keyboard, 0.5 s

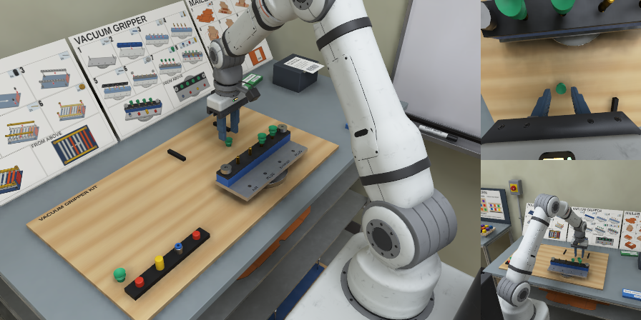R -28 624 954, 0 100 0, -63 0 -77, 38. Base. Camera 680, 0 60 80, 100 -1 0

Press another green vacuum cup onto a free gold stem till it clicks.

> f20
